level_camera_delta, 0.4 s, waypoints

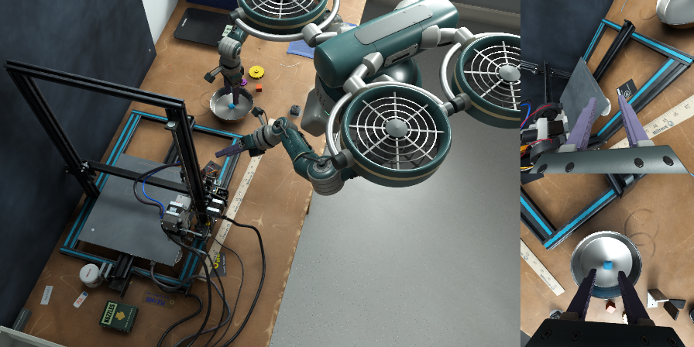R -126 1401 1131, -4 100 1, -54 -3 84, 40. L -137 1346 865, -78 62 6, 56 67 48, 40. Camera 1472, -2 86 51, 100 2 0

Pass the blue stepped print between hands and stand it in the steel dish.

R528447499500500522500 L500500500
